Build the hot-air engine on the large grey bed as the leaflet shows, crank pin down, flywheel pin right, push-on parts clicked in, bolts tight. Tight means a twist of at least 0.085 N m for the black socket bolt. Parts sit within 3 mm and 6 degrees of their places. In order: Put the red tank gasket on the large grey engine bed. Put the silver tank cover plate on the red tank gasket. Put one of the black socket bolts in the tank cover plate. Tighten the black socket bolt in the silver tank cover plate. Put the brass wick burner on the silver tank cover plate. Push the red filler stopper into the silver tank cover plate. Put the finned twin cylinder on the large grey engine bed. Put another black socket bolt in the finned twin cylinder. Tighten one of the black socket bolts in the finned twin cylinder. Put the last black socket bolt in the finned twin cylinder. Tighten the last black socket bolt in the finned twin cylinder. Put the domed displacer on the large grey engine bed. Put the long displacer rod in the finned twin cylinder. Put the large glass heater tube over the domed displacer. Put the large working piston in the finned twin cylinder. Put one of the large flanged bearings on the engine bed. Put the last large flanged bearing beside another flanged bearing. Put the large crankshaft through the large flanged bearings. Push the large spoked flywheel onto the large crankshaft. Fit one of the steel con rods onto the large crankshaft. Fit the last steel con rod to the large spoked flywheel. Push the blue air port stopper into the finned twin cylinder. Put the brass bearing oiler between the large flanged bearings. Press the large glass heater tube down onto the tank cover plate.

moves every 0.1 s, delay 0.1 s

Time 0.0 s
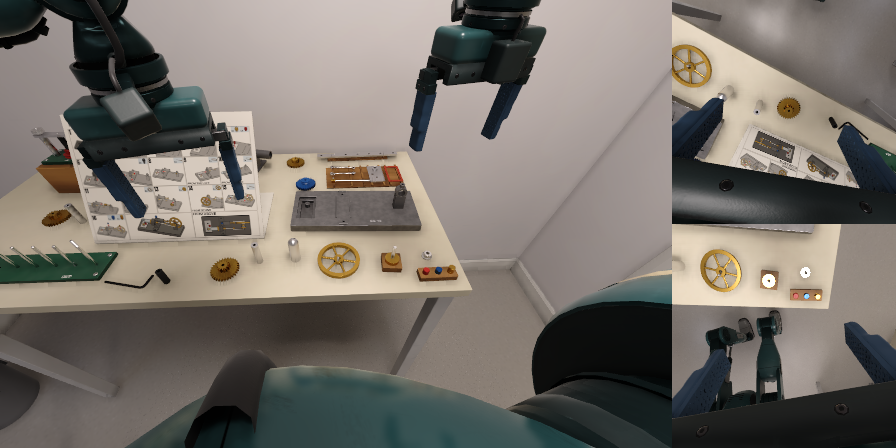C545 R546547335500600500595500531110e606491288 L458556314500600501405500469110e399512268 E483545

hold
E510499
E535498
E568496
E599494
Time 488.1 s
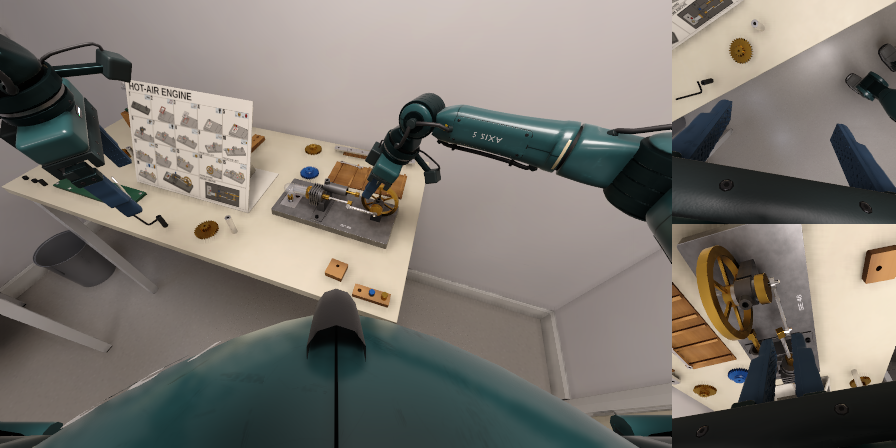C550 R524608361467593514463501407016e597548304 L428566321500598517550515415095e377542265 E500550

B497526500
B497530500
R500500500 B497533500
B497534500
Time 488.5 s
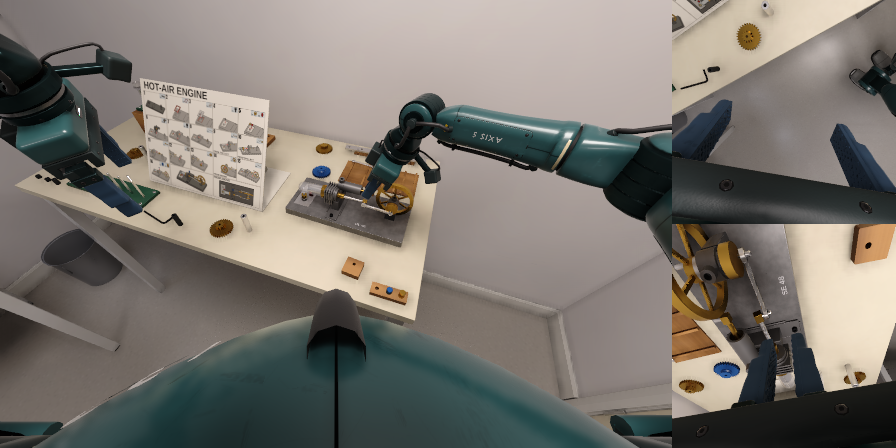C550 R524608361467593514463501407016e598548304 L428566321500598517550515415095e377542265 E500550

B496534500
B496532500
B497530500
L500500500 B497527500
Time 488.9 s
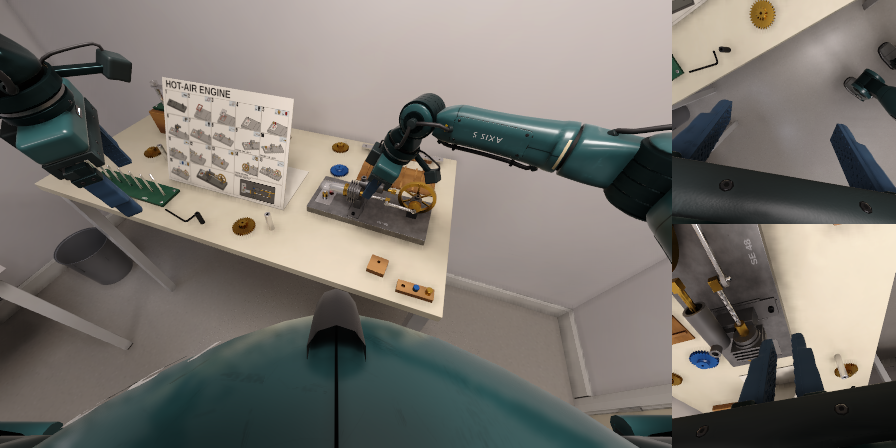C550 R524608361467593514463501407016e598548304 L428566321500598517550515415095e377542265 E500550

B497523500
B498517501
B499511501
hold
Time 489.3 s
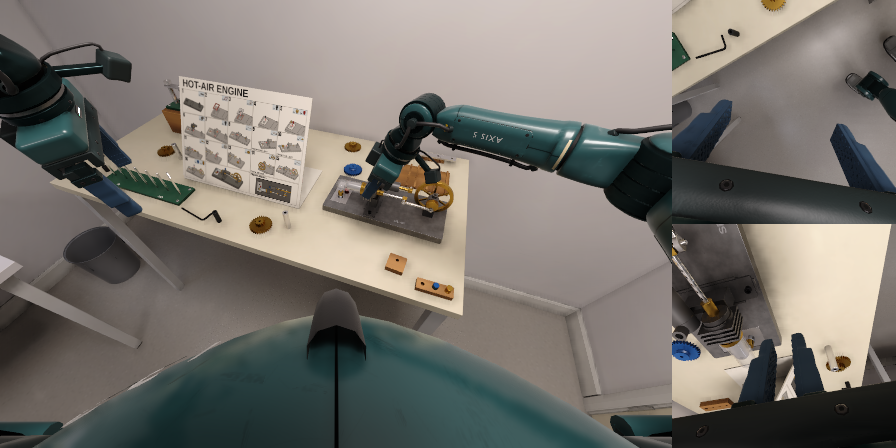C550 R524608361467593514463501407016e598548304 L428566321501598517550515415095e377542265 E500550

L501500500 B505502499
B516504500
B529509500
B540513500
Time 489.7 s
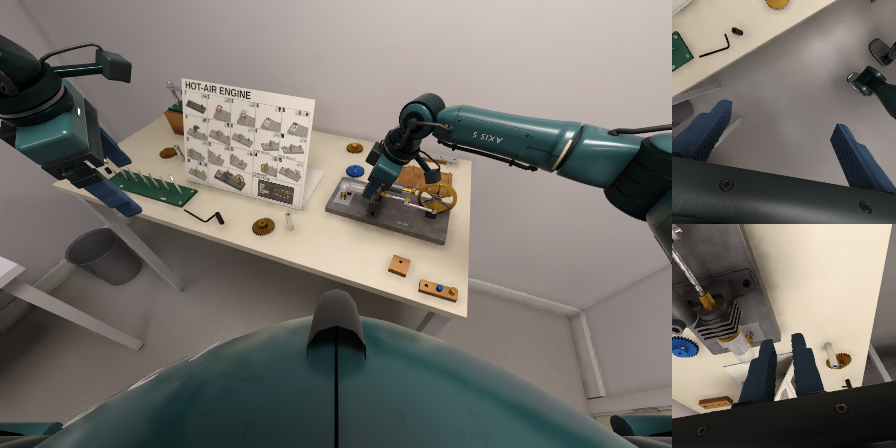C550 R524607361467593515463501407016e597548305 L428566321500598518550515415095e376542266 E500550

B548516500
B554517500
B557518500
B558518500
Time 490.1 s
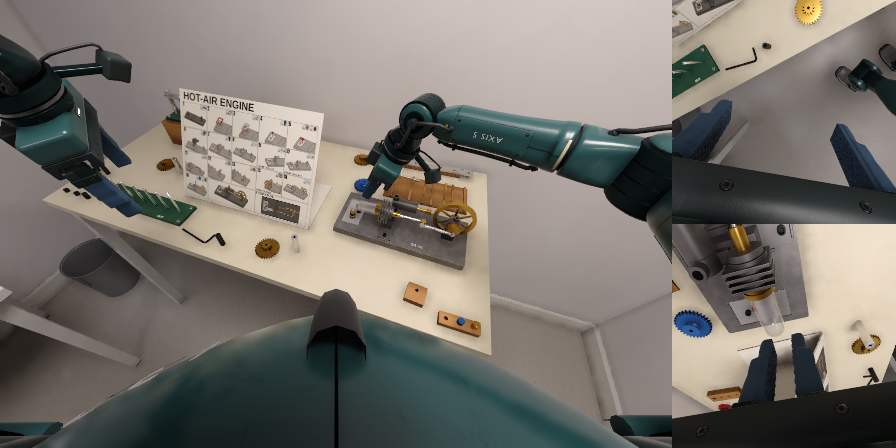C550 R524608361467593514463501407016e598548304 L428566321500598518550515415095e377542265 E500550

B554517500
B547515500
B538512500
B527508500
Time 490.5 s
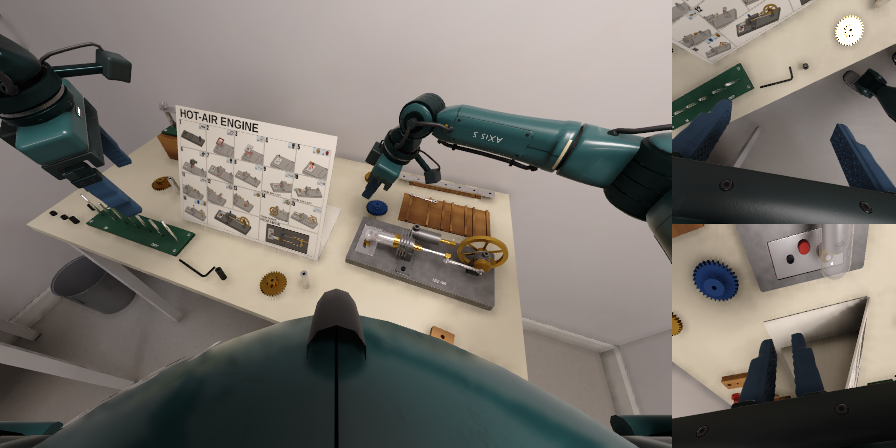C551 R524608361467593514463501407016e598548303 L428567321500599517550515415095e377542264 E500550

B515504500
hold
hold
hold
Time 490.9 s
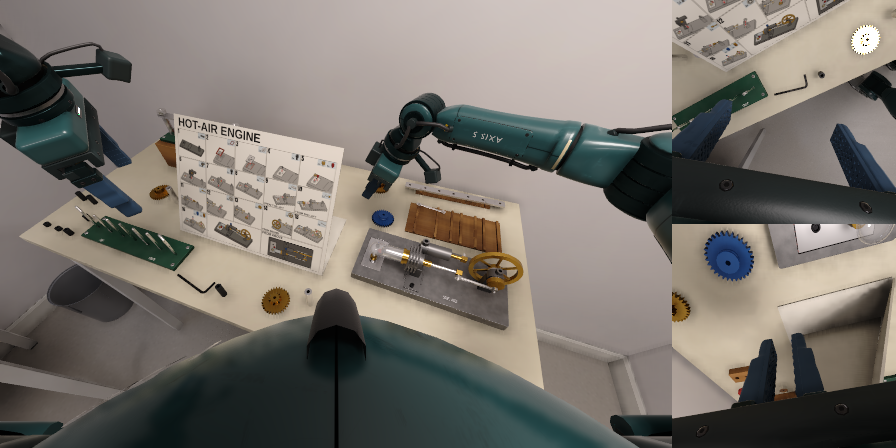C550 R524608361467593514463501407016e598548304 L428566321500599517550515415095e377542264 E500550

hold
hold
hold
hold
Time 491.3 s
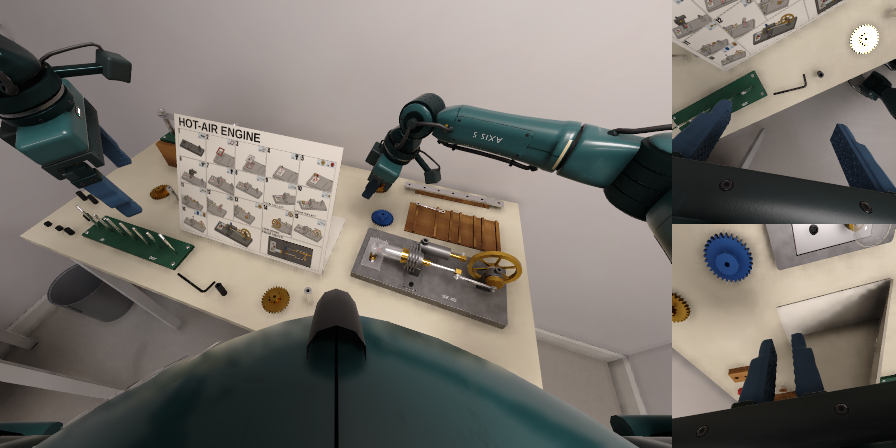C550 R524608361467593514463501407016e598548304 L428566321500598517550515415095e377542265 E500550

R510504503500500500506
R522510507500501500500
R535515510
R543518513499502500500
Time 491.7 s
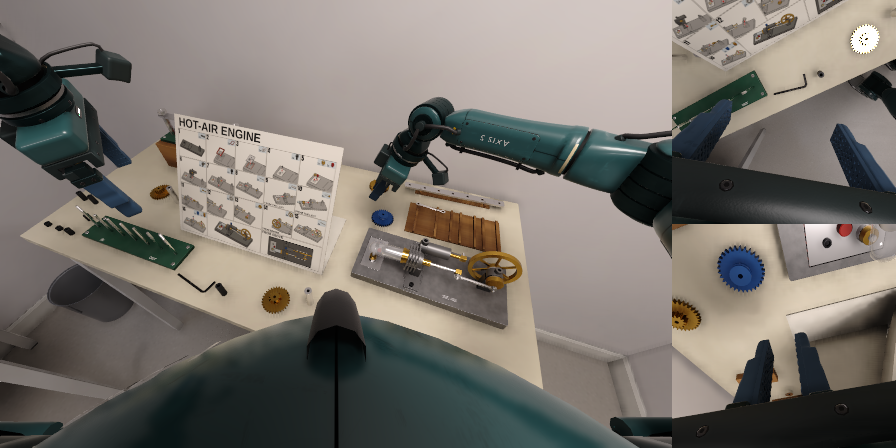C550 R530611363467593515462501408022e600549303 L428566321500598517550515415095e377542265 E500550

R550521515
R552522515500502500500
R553522515
R552522515500502499500
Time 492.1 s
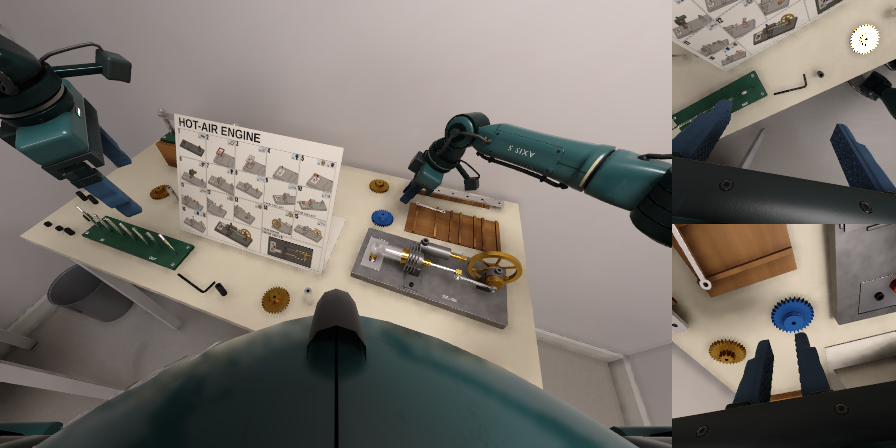C550 R553620369467593515459500409022e606553298 L428566321500598517550515415095e377542265 E500550

R548521514
R543518513500501500500
R534513510500501500500
R523509507
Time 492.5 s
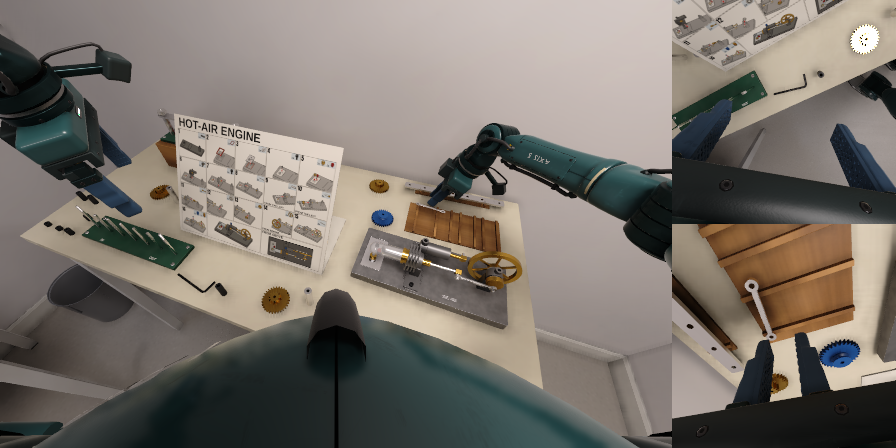C550 R573629376468594515457500410022e607558297 L428566321500598517550515415095e377542265 E500550

R511504503
R503501501
R501500500
hold
hold
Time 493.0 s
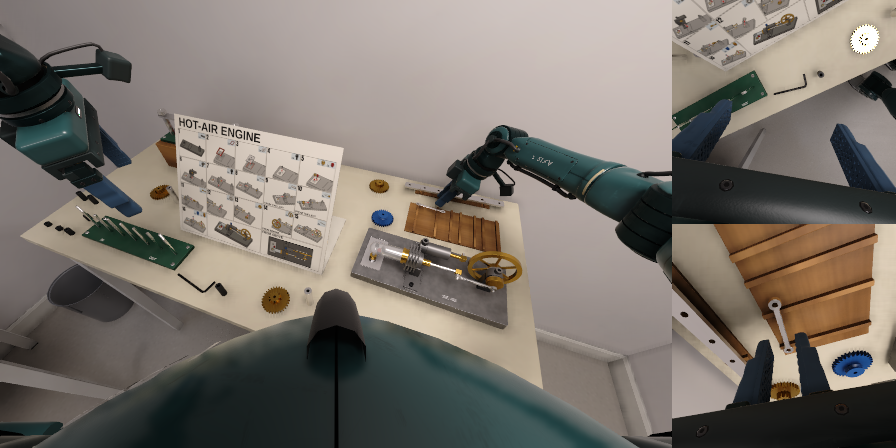C550 R578630377469594515457501410022e606559297 L428566321500598517550515415095e377542265 E500550

hold
R497508502
R495516504499501500500
R494517504
R495514503
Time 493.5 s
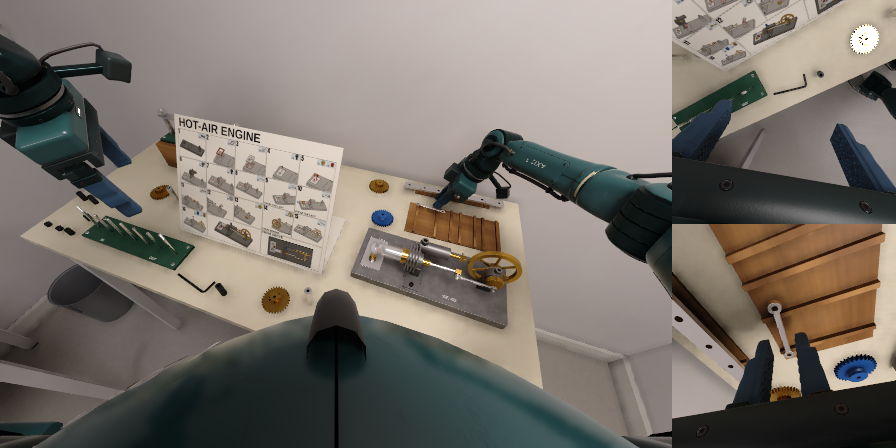C550 R577634378469594515457500410022e603561298 L428566321500598517550515415095e377542265 E500550

R496513502
R496511502
R497507501
hold
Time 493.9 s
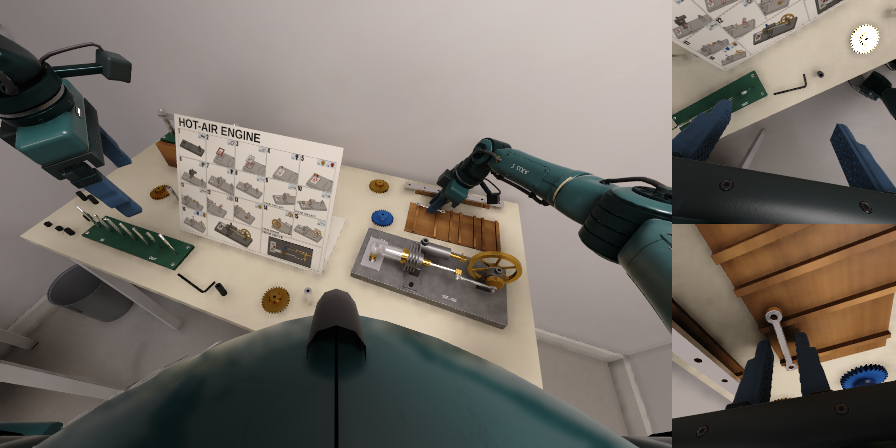C550 R575640379469594515456500410022e598564300 L428566321500598517550515415095e377542265 E500550

hold
hold
R501500500500500500478
hold
R500500500
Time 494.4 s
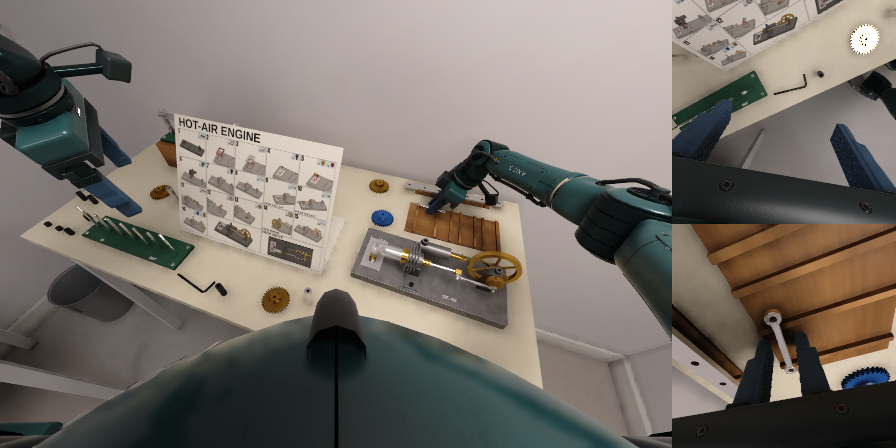C550 R575640379469594515456500410022e598564300 L428566321500598517550515415095e377542265 E500550

hold
hold
hold
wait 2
R500491500 L500500500500500500505
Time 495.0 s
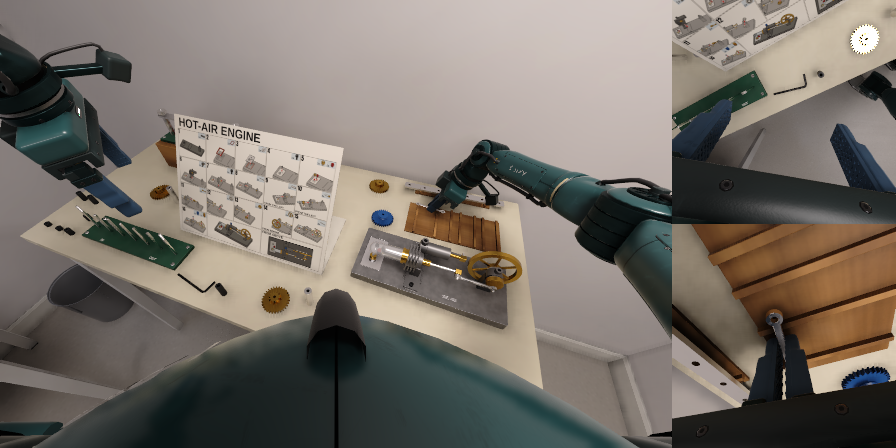C550 R575640379469594515456500410005e598564300 L428566321500598517550515415095e377542265 E500550

R500483500
R499479499501499500500
R497476499503497501500 L501499500500499500500
R492469497509495503500 L506496501499494499500
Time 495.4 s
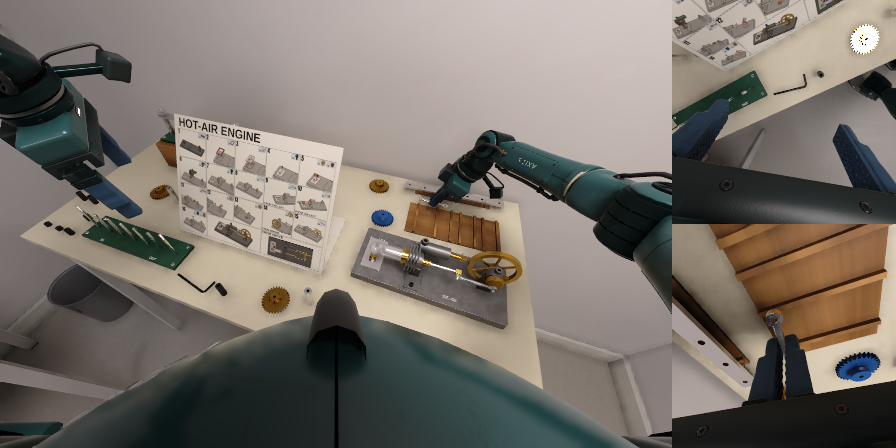C550 R574633379468594516457501409005e601561299 L428566321500598517550515415100e377542265 E500550

R486462493515492504500 L515492502498488498500
R478457488520489504500 L529488505498482497500e514490529
R470456483523488505500e534486471 L542486507497477497500e522479535
R463460478525488504500 L552489509496475497500e527470539
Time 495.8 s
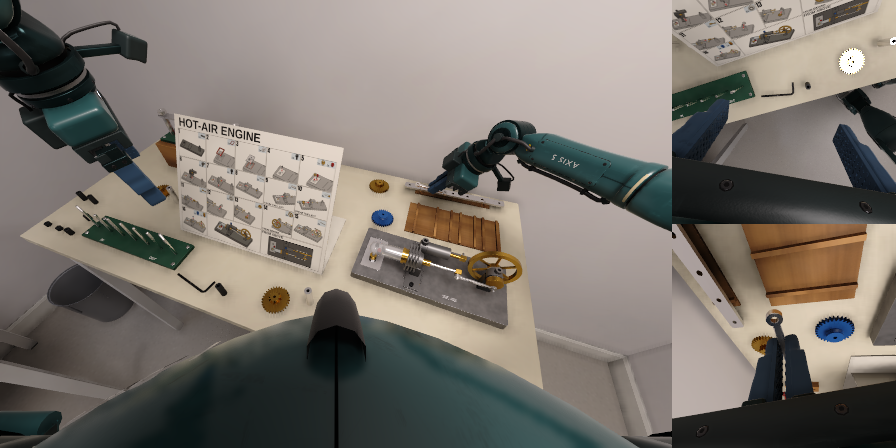C550 R566615375461585534469523408005e616556290 L438562323500599515568510428100e381540272 E500550

R458467475525488503500 L556494510496475497500e532466537
R455474473525489503500 L557499510497476498500e536470535
R454480472525490502500 L556503510498478498500e539482534
R455486471524492501500e503525486 L552509509498480498500e539494531
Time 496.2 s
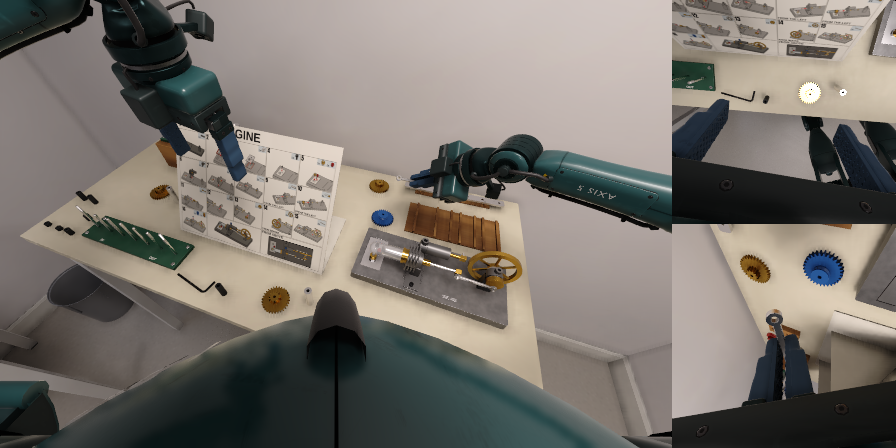C550 R548601363450566556482556419005e626552279 L462560327499600509590505457100e395527289 E500550

R457491472523493500500e497543485 L549514509498482498500e538499527
R466495478520495500500e493541487 L540515507498485498500
R476497485516497500500 L528513505499489499500
R481499488512498500500e491527491 L519512503499492499500
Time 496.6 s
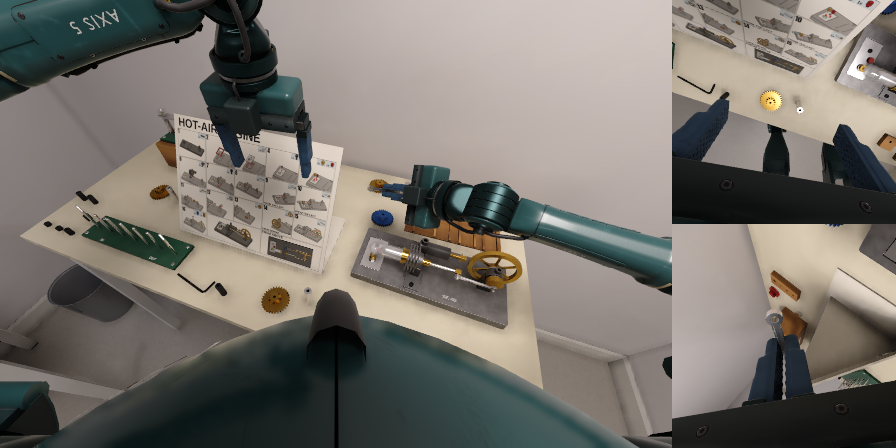C550 R531598352443545569489579439005e625567273 L482566331499600506598502481100e411525301 E500550

R481501488510498499500e485540485 L516512502499493499500
R482501489510498499500e476556473 L517511503499493499500
R484502489511498499500e466563463 L517511503499493499500
R483504487512499499500e452567452 L517515503499493499500
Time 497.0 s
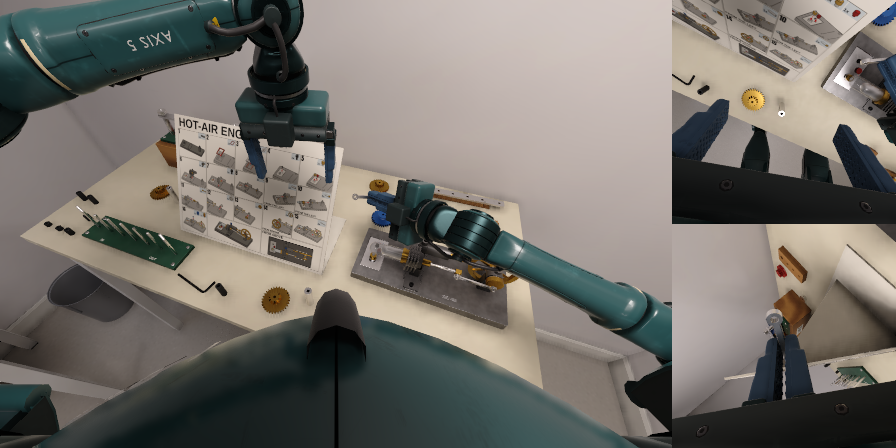C550 R523598347441534573492588453005e618584266 L490571332500600504600500493100e419527305 E500550

R481506486514499499500e440562445 L517520503499492500500
R481508486515500499500e440546445 L517521503499491500500
R480509486516500498500e449529453 L518522503499491500500
R479511485518499498500e458517459 L518529503499489499500
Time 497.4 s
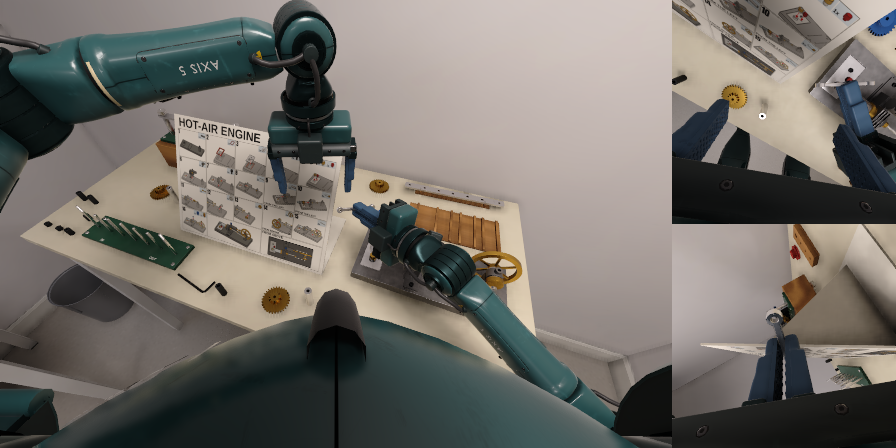C550 R515600341441518579493596473005e595609244 L497579334500600502600500506100e426530308 E500550

R477514485522500498500e468510465 L519539503499487499500
R481514486521501498500e481504477 L516539502499488500500
R488512490516501498500e492501488 L510530502499491500500
R494507495509500499500 L505517501500495500500
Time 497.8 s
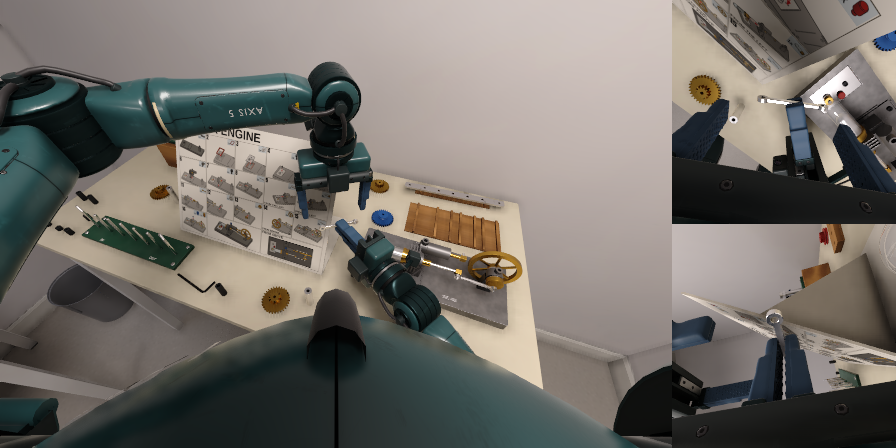C550 R507606334442496581496600503005e581615229 L505595335500600500597500524100e433538311 E500550

R497503498
L500501500
R500500500500500499500
hold
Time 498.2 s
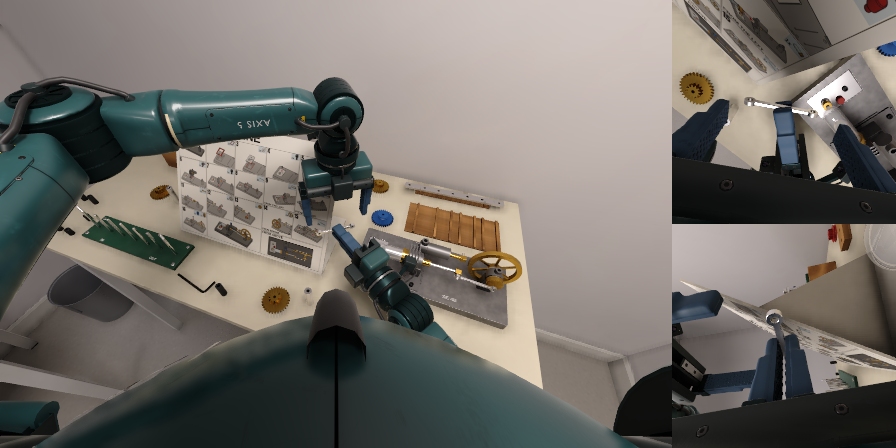C550 R506607334442492581497600508005e580615228 L505598335500600500597500526100e434540311 E500550

hold
hold
L501499500
hold
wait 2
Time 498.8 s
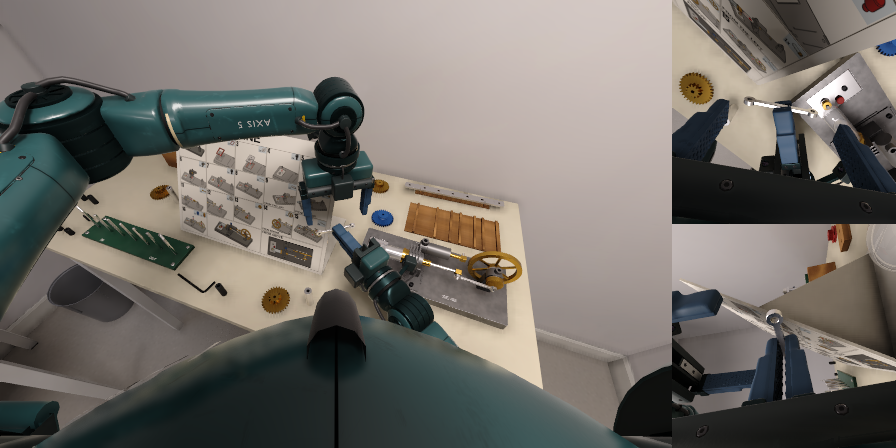C550 R506607334442492581498600508005e580615228 L506598335500600500597500526100e434540311 E500550

B499500497
B498502488
B498504475
B497507463
R500500500 L500500500 B496509453
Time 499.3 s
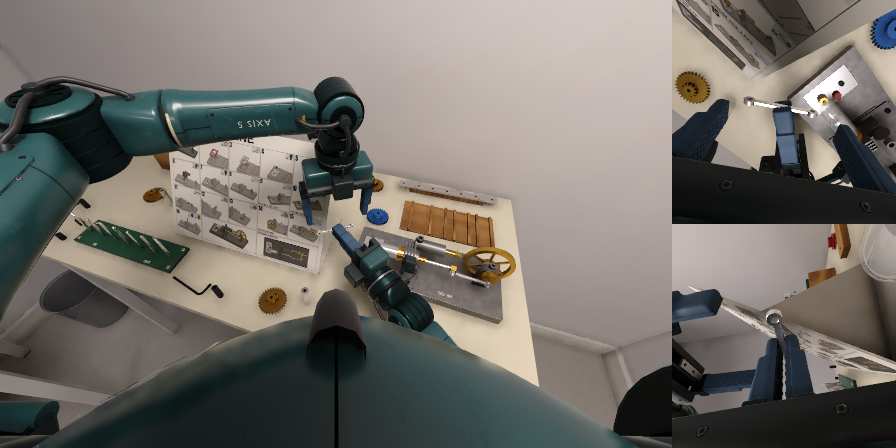C550 R506607334442492581498600508005e580615228 L506598335500600500597500526100e434540311 E500550

B495510444
B495511437
B495512431
B495513426
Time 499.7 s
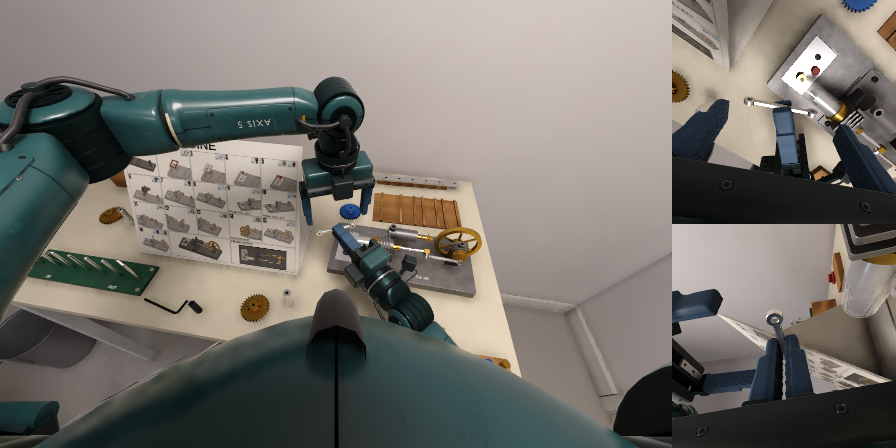C550 R506607334442492581498600508005e580615228 L506598335500600500597500526100e434540311 E500550

B494513425
B494513426
B494513427
B495513432
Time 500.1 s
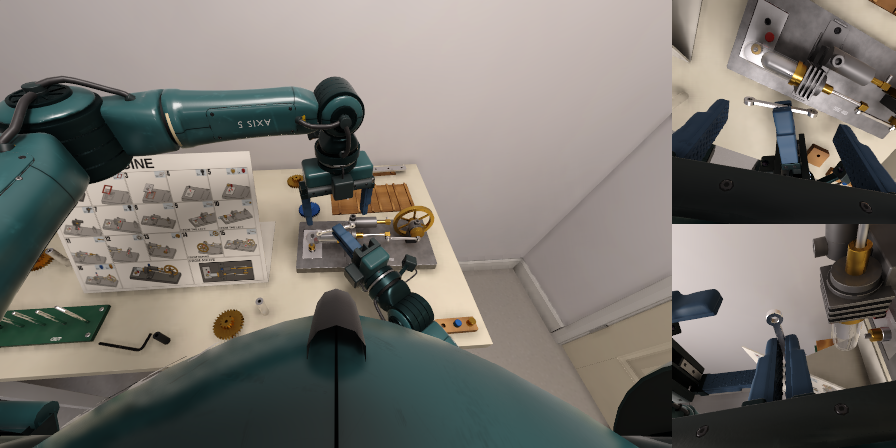C550 R506607334442492581498600508005e580615228 L506598335500600500597500526100e434540311 E500550

B495511438
B496509446
B496508455
B497506465
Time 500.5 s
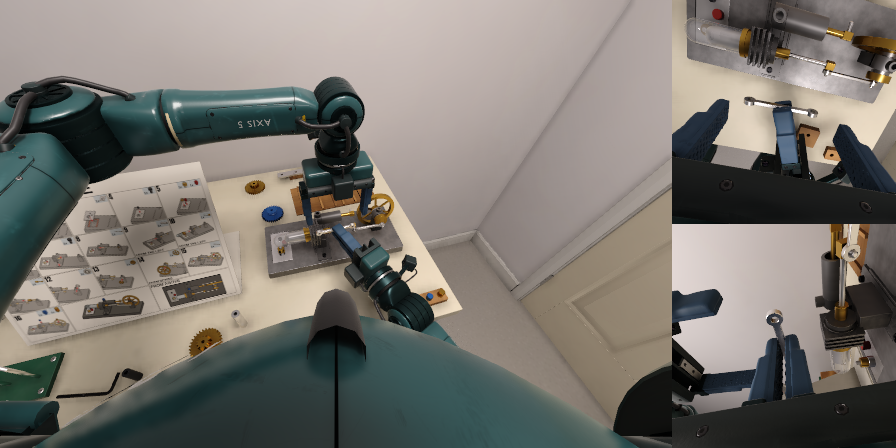C550 R506607334442492581498600508005e580615228 L506598335500600500597500526100e435540311 E500550

B498504477
B499502489
B501497498
B504490501
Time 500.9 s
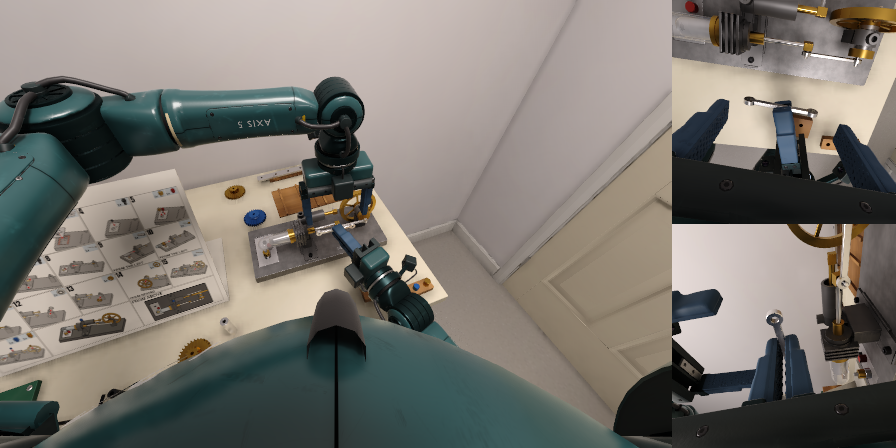C550 R506607334442492581498600508005e580615228 L506598335500600500597500526100e434540311 E500550

B507482501
B509475500
B509472499
B509474499
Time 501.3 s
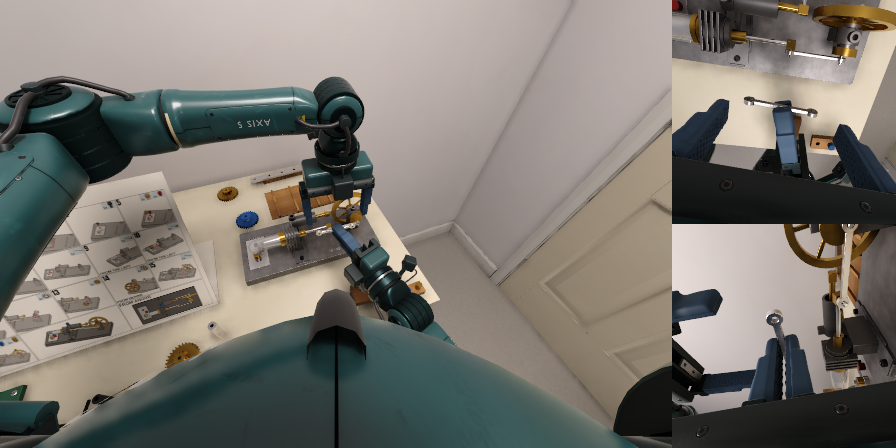C550 R506607334442492581498600508005e580615228 L506598335500600500597500526100e435540311 E500550

B508479500
B505486500
B502494500
hold
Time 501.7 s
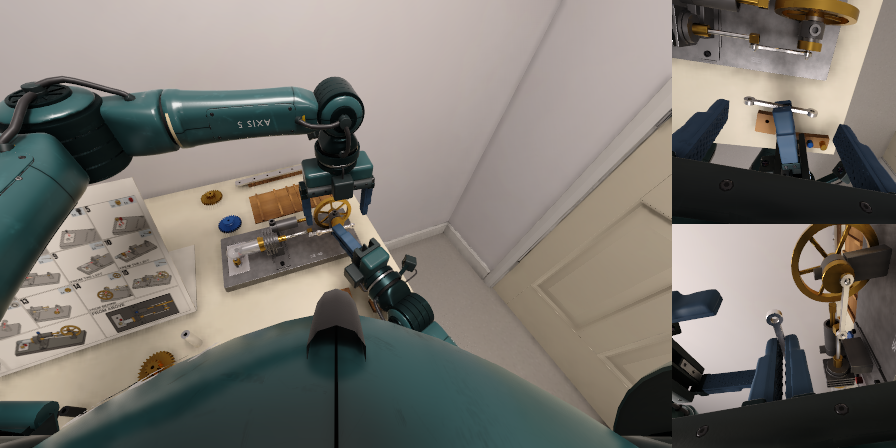C550 R506607333442492581498600508005e580615228 L505598335500600500597500526100e434540311 E500550

hold
hold
hold
hold
